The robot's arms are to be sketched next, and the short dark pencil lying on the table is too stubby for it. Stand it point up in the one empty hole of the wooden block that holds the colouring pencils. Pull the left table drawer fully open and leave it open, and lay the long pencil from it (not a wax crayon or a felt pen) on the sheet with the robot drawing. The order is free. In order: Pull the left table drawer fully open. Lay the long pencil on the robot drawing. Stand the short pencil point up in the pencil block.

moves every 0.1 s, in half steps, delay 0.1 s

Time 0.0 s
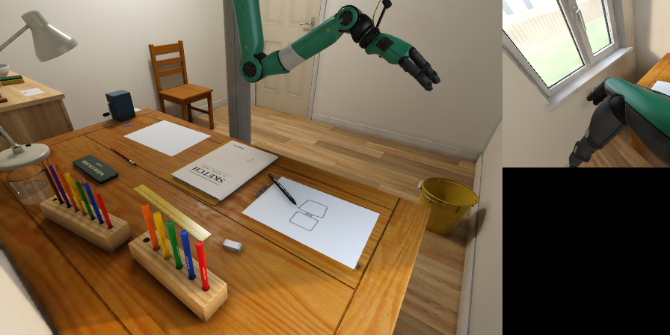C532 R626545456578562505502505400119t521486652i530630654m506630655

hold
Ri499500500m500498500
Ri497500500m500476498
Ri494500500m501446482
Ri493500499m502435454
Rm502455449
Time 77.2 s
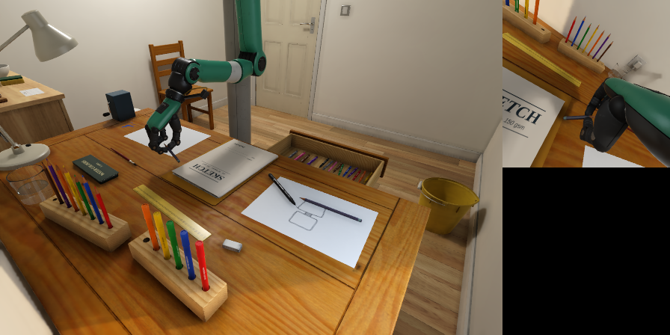C532 R429604445492599507433500426000t524546633i527568635m509556579

R497492499528500531500
R499494494529500532500
R498496488529500532500
R500500487529500530500
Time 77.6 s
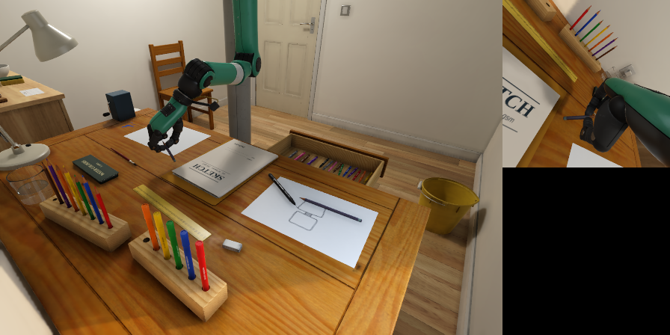C532 R428603445471592526433499426000t524546633i527568635m509556579

R500500487529500530500
R499500489529500532500
R499502489528500531500
R498502488527500529500
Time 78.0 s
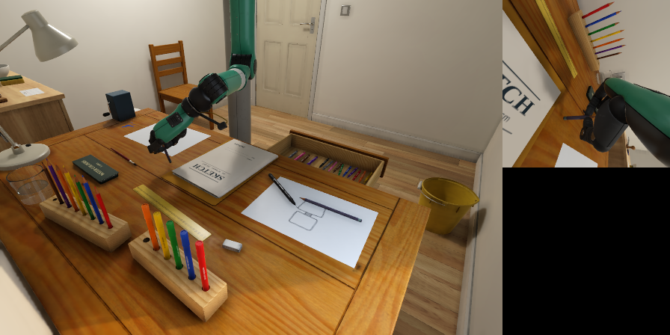C532 R427602443451575544432499426000t524546633i527568635m509556579

R499502489526500527500
R501502493519500519500
R500500496513500511500
R499500498506500506500
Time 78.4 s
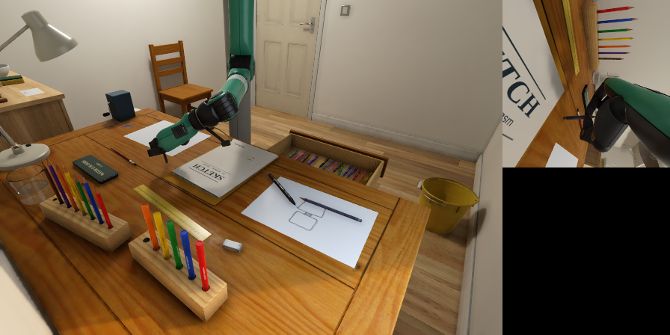C532 R426601442439556556432500426000t524546633i527568635m509556579

hold
hold
R500502500501500502500
R502506499
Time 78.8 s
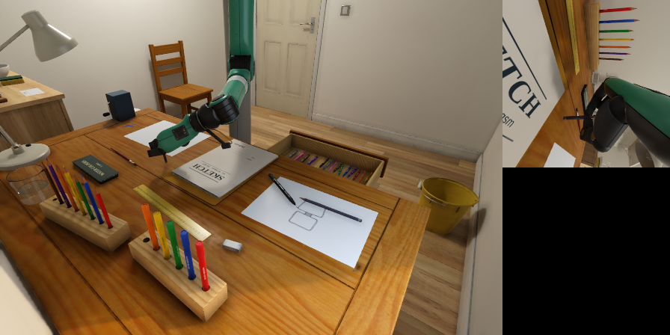C532 R426601442438554557432500426000t524546633i527568635m509556579

R501508497503500501500
R501508497
R502506499
hold
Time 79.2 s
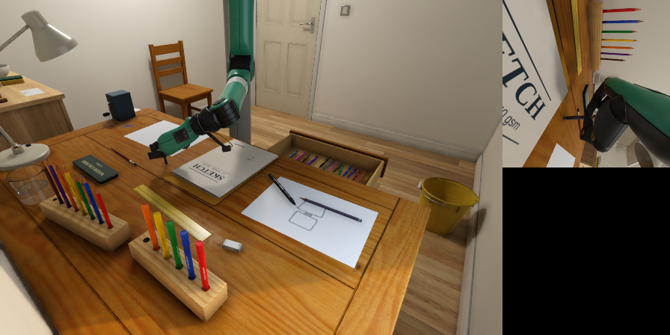C532 R426603441438553558432500426000t524546633i527568635m509556579

R500502500
hold
hold
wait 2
R500502500499500498500
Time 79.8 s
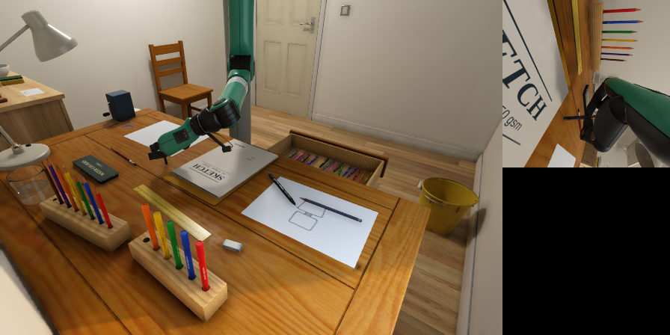C532 R426603441438553557432500426000t524547632i527568635m509556579

R500502500495500496500
R500502500491500491500
R499502503488500486500
R499502503484500483500
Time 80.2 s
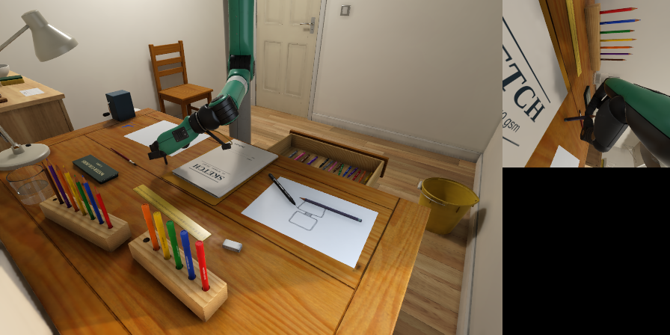C532 R426604441440559555432500426000t523547632i527568635m509556579

R499502503481500481500
R499502503482500478500
R497502504482500478500
R496504502480500479500
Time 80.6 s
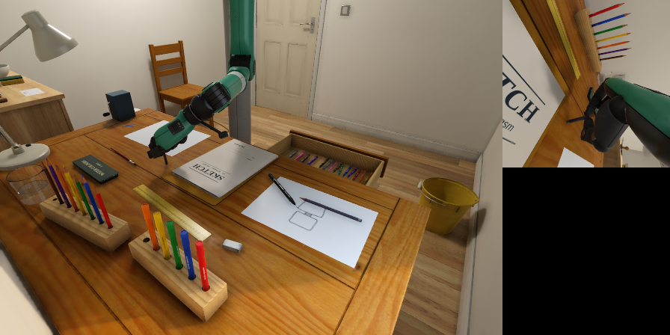C532 R426604441452576544432500426000t523546632i527568635m509556579

R498504501480500479500t505508497i502492496
R499502503481500481500
R499500503481500481500t501506498i501495498
R498500501482500478500t500507497i500494497
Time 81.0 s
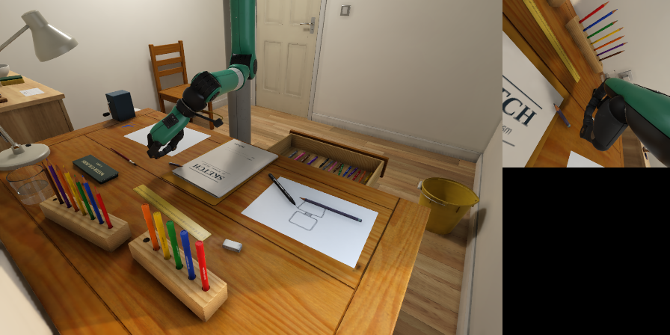C532 R427606441463587533433500426000t525549632i529565633m509556579

R497498499484500483500
Rt501507497i501493497
hold
hold
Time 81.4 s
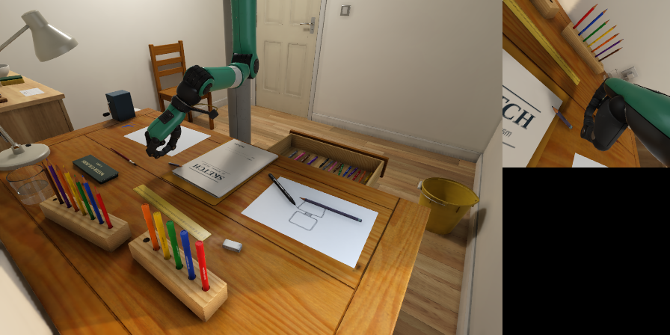C532 R427606440472592526433500426000t524549632i528564634m509556579

Rt501505497i501496498m500499502
Rt501497499i500505500m500499506
Rt500490501i499512501m500497510
Rt500489502i498513502m500499510
Rm499500508
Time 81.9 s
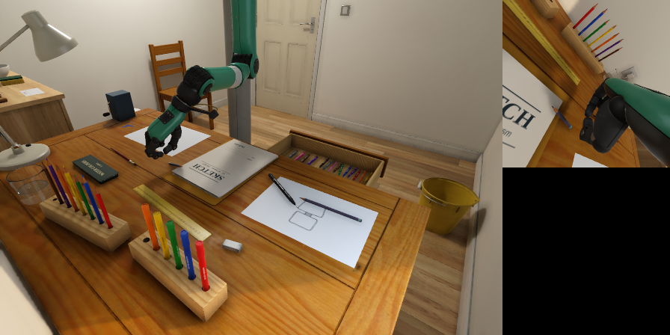C532 R427606441472592526433500426003t524541633i527575635m509553589

Rt500497500
hold
hold
hold
R502500499494500494500
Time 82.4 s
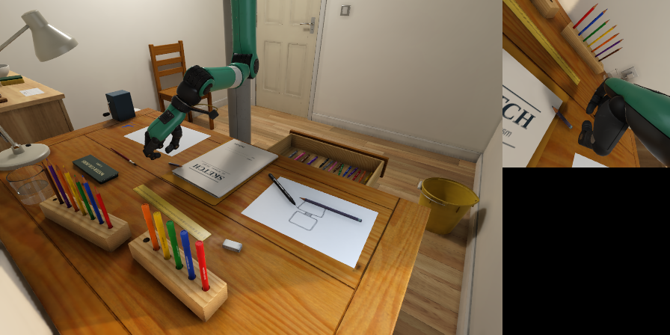C532 R427606441472592526433500426008t524538633i526578636m508554593

R505500497488500486500t500501501
R510502497482500478500
R513504495473498471500t500501500
R516506496469498467500
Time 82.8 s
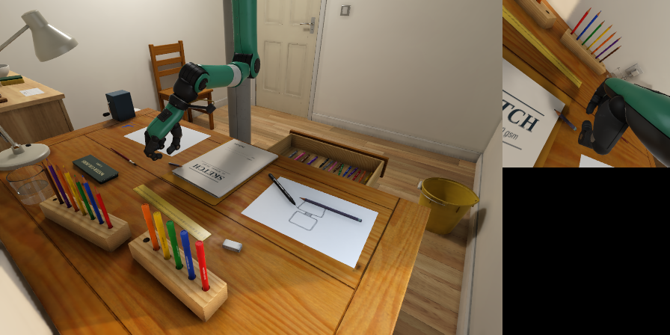C532 R429606439484598515433500426007t524539634i526578636m508554593

R517506498467500463500
R516506496467500463500
R516510496467500463500
R515512494467500463500
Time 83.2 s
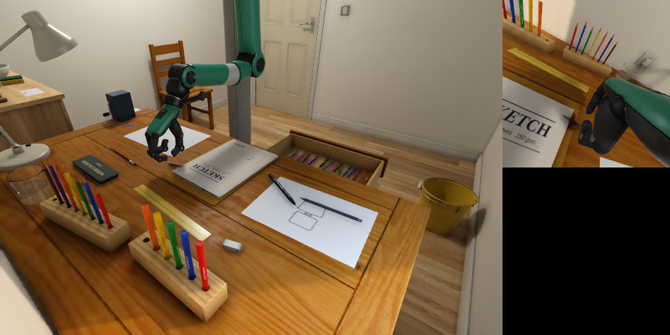C532 R434608437511599490434500425007t524539633i526578636m508554593

R513510495470500466500
R512514496478500476500
R510518497484500483500
R507520496491500491500
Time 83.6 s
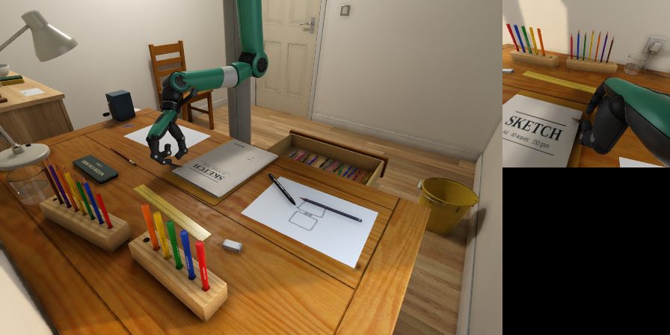C532 R438611435532590472434500425007t524539633i526578636m508554593

R503520496
R504518498
R502512499
hold
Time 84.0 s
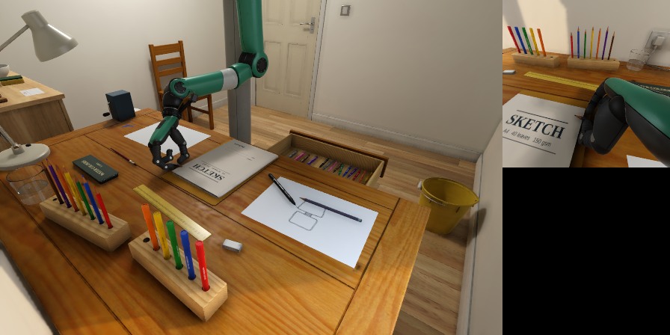C532 R439615435535589469434500425007t524539633i526578636m508554593

hold
hold
Rt500504500i500495500
hold
Ri501495500
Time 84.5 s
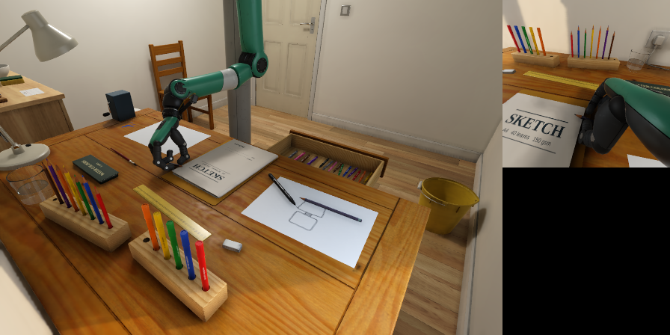C532 R439615435535589469434500425003t524541633i526576636m508554593

Rt500503500i501495500
Ri501495500
Rt500503500i500495500
Rt500504500i500495500
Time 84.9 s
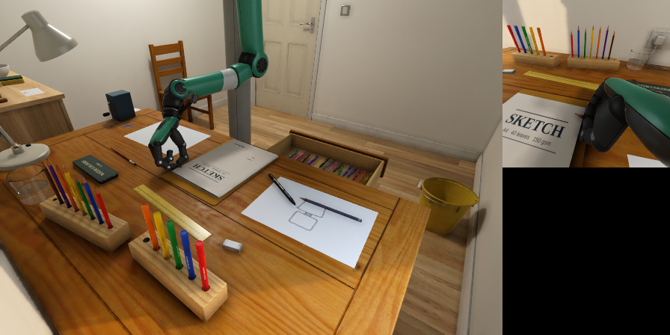C532 R439615435534589469434500425000t524545633i528570636m508554593

Rt500501500i500499500
Rt501502498i501496497m500500499
Rm501500497
Rt500503498i501496498m501500496
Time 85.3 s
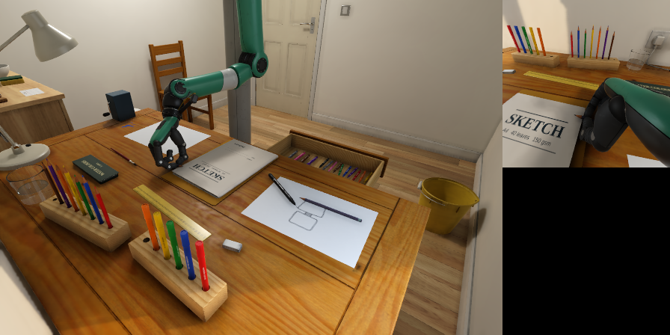C532 R439615435534589469434500425000t525546633i528567635m508554592

Rt500504499i501496499
Rt500505498m500500497
Ri500495498m500500497
Rt500506497m500500497
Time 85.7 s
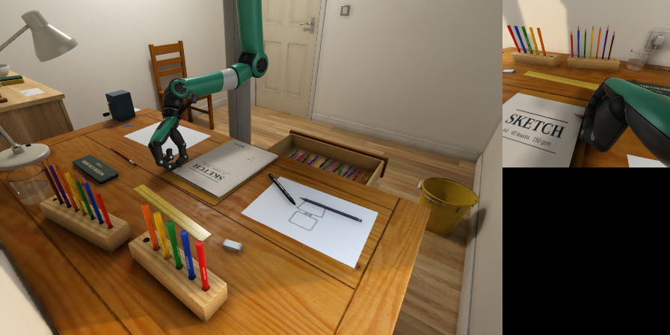C532 R439615435534589469434500425000t525546633i528567636m509554588

R500498500i501494497m500500497
R500494500
R508484498500496500500t501508497i502493496m500501498
R523476492503490501500t501506497i501494497m500500497
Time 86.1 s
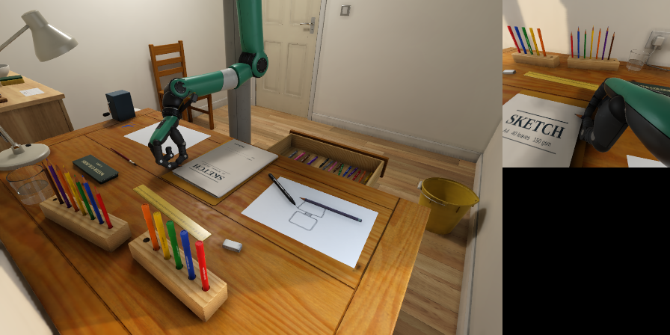C532 R439613435535589470435500424000t524546633i528566636m509555584

R548472483503482501500t500505498i500495498m500500496
R574472477502472504500i500495497m500500497
R592478473502464504500t501507497i502493496m500501498
R601484473502460504500t501508496m500501498
